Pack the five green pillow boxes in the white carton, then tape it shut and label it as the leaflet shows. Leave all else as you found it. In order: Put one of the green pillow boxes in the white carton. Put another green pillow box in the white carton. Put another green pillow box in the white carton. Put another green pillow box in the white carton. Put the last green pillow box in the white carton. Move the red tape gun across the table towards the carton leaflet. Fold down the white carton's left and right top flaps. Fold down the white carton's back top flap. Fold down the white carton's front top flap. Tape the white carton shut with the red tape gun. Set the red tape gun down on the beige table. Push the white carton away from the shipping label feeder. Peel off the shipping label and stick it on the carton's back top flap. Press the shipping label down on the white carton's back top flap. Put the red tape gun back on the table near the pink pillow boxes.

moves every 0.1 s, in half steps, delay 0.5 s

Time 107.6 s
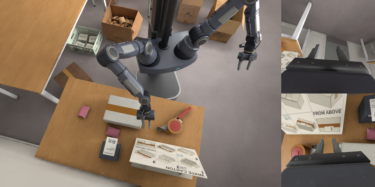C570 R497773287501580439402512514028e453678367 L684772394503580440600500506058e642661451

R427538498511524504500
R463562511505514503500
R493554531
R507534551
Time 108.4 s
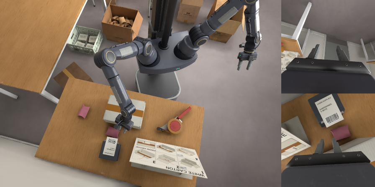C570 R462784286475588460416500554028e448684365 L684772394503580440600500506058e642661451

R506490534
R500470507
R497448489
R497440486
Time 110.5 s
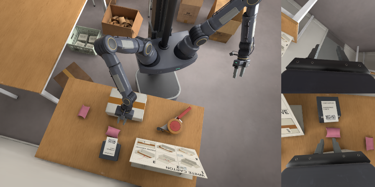C570 R460772294470582451405474516028e451672376 L670775376501571429586535536058e650668452

R484500484502460527500 L440504441488466532460e515508416
R481498484503456530500 L428502441492466533460e510510413
R480498483502452532500 L417498441497468533460e502506408
R481500482503450534500 L408494443500472531500
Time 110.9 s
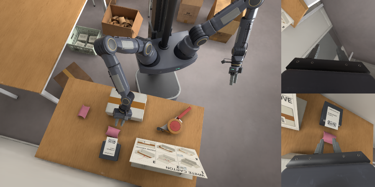C570 R457771291469577444410457491028e450673376 L660777365502564423567556549058e657674451

R481500482503450534500 L405490445501478529500
R484498481502450532500 L403488451503482525460
R482502483501450533500 L399486454505482526467
R485512482502454532500 L395486461505480526500
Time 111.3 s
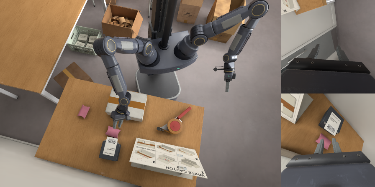C570 R453772288472572437428441464028e449673376 L646778352507559420539573557058e659676432

R487522483502464524500 L393486469504480528500
R494534487502480513500 L394486479506480529500
R497534493 L392486489508480530500
R499520497 L388486500507478532500
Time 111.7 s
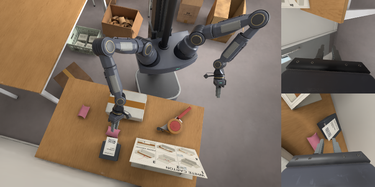C570 R449772283480567429463428442028e447675376 L626777340507562422514577562018e653675414

L407490507505482526500e469512451
L450494505503490514500
L489498503
hold
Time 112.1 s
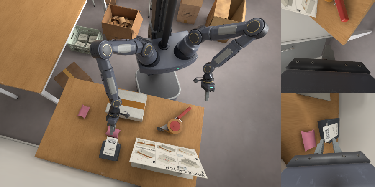C570 R447778280486566426488425435028e442682374 L603774334505567426489574566000e644675399

hold
hold
hold
R503498502 L503498502
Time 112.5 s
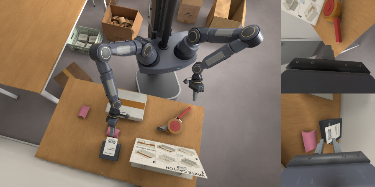C570 R447780279486566426487425435028e442682373 L588772334503570429471569566000e639676392

hold
L503500502
hold
hold
R500512493
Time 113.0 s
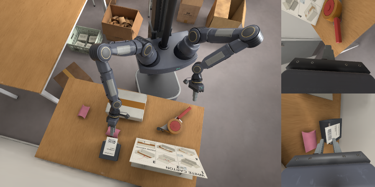C570 R447780279486566426487425435028e442682373 L588772334503570429471569566000e639676393

R499526483
R496526479
R496518479
R496512479
R498508480500500500472
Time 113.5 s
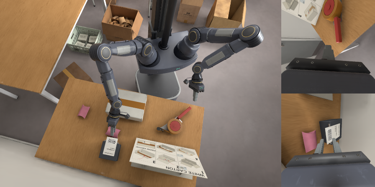C570 R447780279486566426487425435028e442683373 L588772334503570429471569566000e640676393

R498506480
R497504482
R497502489
hold
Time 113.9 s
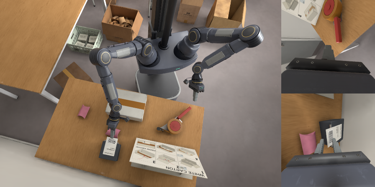C570 R446785274486566426487425435028e442689368 L588772334503570429471569566000e640676393

hold
hold
R501506498500500500500
hold
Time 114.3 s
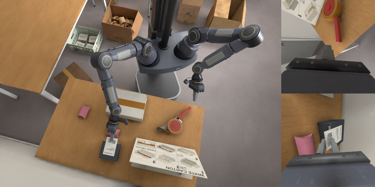C570 R446787271486567427487426435007e443690366 L588772335503570428471569566000e640676393

hold
R501488505 L476496504500496507500
R503468511 L448494509502492515500
R504448521 L422492514503486523500
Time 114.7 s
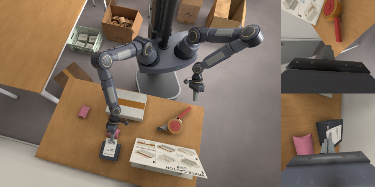C570 R445786270485565426487424436003e442690366 L588772334503570429471569566000e640676393

R506430529 L410490518503484525500
R506410529 L400488519506482529500
R508402533503496499500 L395488519505480531500e448526446
R508426537507484500500 L398490518505482531500e446530447
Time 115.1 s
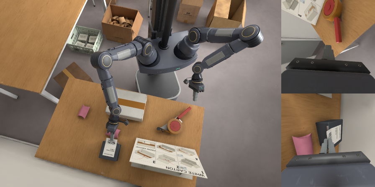C570 R445784270485565425488424437002e443688367 L585772335502570429467568566000e638677390

R510456538512470500500 L398490518505482531500e441528451
R509478543514462499500 L394488518505482531500e432526454
R510486546514460499500e511480525 L394488518505482531500e429528460
R511488548512458500500e502486524 L394488518505482531500e427528463
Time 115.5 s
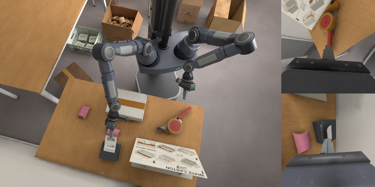C570 R446768275486566426488425436000e452672375 L565770338497573431447557563000e627681379

R515486549508458498500 L396490517505482531500
R515486553508460495500 L398488518505482531500
R514486558506460494500 L398488518505482531500
R515488560504458493500 L399488517503482530500
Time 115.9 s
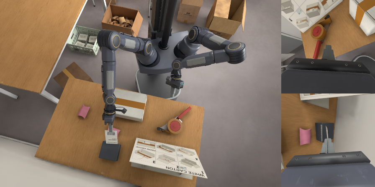C570 R448760283502572430503430428000e457664382 L542768341490574433428540556000e613686370

R515488560501458494500 L405488515504482528500e426530488
R516488563498458492500 L422490514503486523500
R517490566497460489500 L447492510501490517500
R514492567496460488500 L473494507
